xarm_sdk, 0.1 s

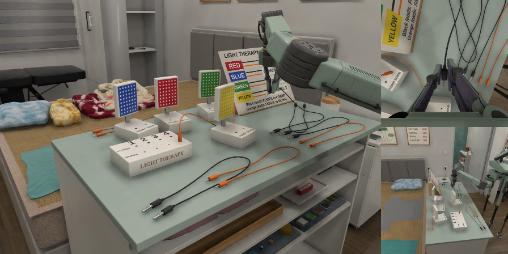R 761 -39 1002, 7 -24 -97, -96 -26 0, 12. Base. Camera 51 897 1272, 74 -57 -36, -61 -80 1
arm.set_servo_cartesian([760.7, -39.2, 1002.5, 179.9, -14.5, -74.7])
arm.set_gripper_position(87)
base.move(0.0, 0.0, 0.0)

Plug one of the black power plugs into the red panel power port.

arm.set_servo_cartesian([786.1, -11.4, 1040.5, 179.6, -21.8, -70.1])
arm.set_gripper_position(0)
